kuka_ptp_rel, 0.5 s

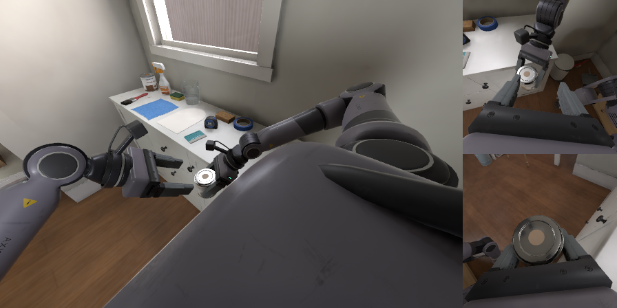R joints 75 84 -105 127 -109 23 -3, 383 -256 855, 46 52 -72, 75 -66 0, 75. L joints 64 -1 -62 86 -94 71 -39, 364 -174 989, -23 -73 -65, -92 37 -9, 76. Torso joints 361. Camera 111 -64 1291, 47 -57 -68, -77 -64 0

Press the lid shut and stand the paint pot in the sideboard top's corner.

R: PTP_REL {A1 6.41, A2 -3.05, A3 -7.41, A4 2.75, A5 5.70, A6 0.38, A7 -9.79}
R: GRIP(61.0)
L: PTP_REL {A1 1.12, A2 -7.52, A3 -3.13, A4 -15.19, A5 3.65, A6 4.48, A7 -10.24}
SET_torso({t1 -0.9})
